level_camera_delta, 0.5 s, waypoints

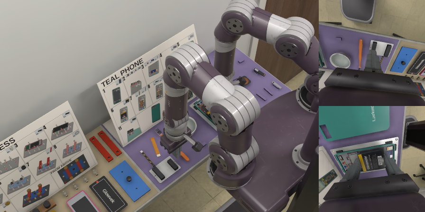R 170 1367 957, 2 100 -1, 63 -2 -77, 67. L 3 1309 753, -1 100 0, -78 0 -63, 0. Base. Camera 1401, -3 81 59, 100 4 0

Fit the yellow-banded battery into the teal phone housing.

R504505498500500500494 L500500500500500500501 B500500500
